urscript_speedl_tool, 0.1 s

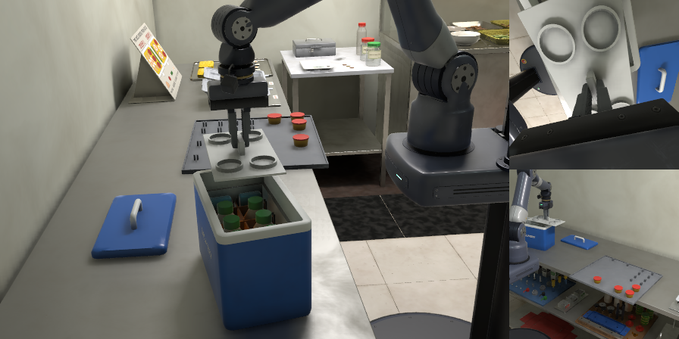R -44 379 1037, 0 100 0, -99 0 -17, 11. Base. Camera 629, -2 39 92, 100 4 0

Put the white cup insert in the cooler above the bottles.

speedl(in_tool([0.232, 0.027, -0.023, -0.02, 0.06, -0.08]), a=5)
rq_move(255)
set_base([0.000, 0.000, 0.00])
